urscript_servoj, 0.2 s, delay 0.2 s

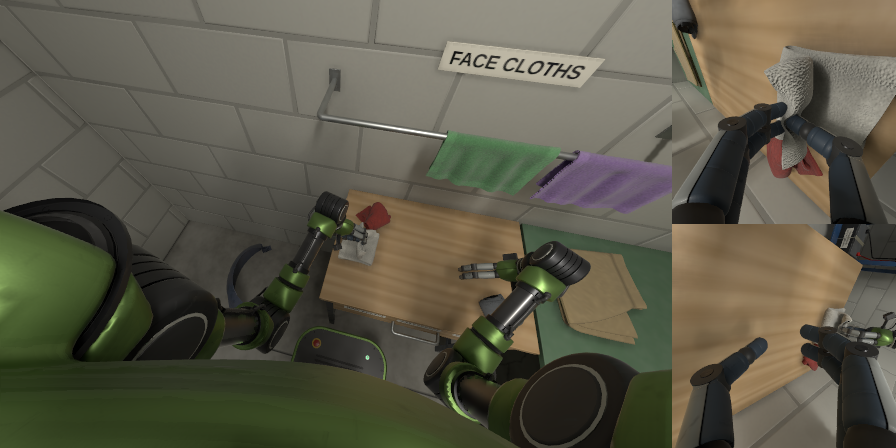R joints 31 1 117 7 -108 -131, 421 -322 927, 2 64 -77, -28 74 61, 36, tips 0 -27 145, 12 26 146, -12 26 146. L joints -16 2 106 0 -100 -72, 485 18 873, 11 -67 -73, 5 74 -67, 0, tips 0 11 143, 12 -5 147, -12 -4 147. Torso joints 648. Base. Head 14 60. Camera 98 15 1637, 48 12 -87, 24 -97 0
servoj([0.5464, 0.0237, 2.0336, 0.1185, -1.8858, -2.2790]) # right
rq_move(182) # right
set_thumb([0.000, -0.027, 0.145]) # right
set_index([0.012, 0.026, 0.146]) # right
set_middle([-0.012, 0.026, 0.146]) # right
servoj([-0.2713, 0.0349, 1.8427, 0.0071, -1.7491, -1.2602]) # left
rq_move(255) # left
set_thumb([0.000, 0.011, 0.143]) # left
set_index([0.012, -0.005, 0.147]) # left
set_middle([-0.012, -0.004, 0.147]) # left
set_torso([0.648])
set_base([0.000, 0.000, 0.0000])
set_head([0.2434, 1.0464])

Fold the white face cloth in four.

servoj([-0.2178, 0.0219, 1.8313, 0.0594, -1.7268, -1.2922]) # left
set_thumb([0.000, -0.011, 0.131]) # left
set_index([0.012, 0.017, 0.135]) # left
set_middle([-0.012, 0.017, 0.135]) # left
set_base([0.000, 0.000, -0.0001])
